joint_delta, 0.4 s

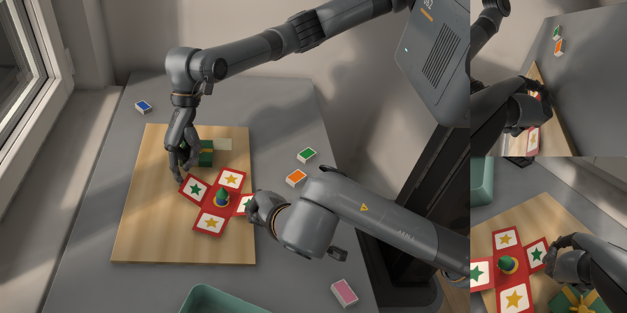R joints 57 12 -44 65 65 -77 30, 595 89 56, -56 19 -81, 77 49 -42, 0, tips 35 78 94, 29 108 121, 6 40 65, -13 37 60. L joints -4 44 0 119 82 -76 -81, 477 254 36, 37 -11 -92, 8 99 -9, 0, tips 36 -77 94, 29 -110 121, 6 -40 65, -13 -37 59. Torso joints 573. Base. Camera 571 688 653, -6 -72 -69, -100 3 6

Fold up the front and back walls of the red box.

R490515507563502470540500t500500500i500501500m500500500r500500500 L542505495490505487528500t500500500i500499499m500500500r500500501 B500500500
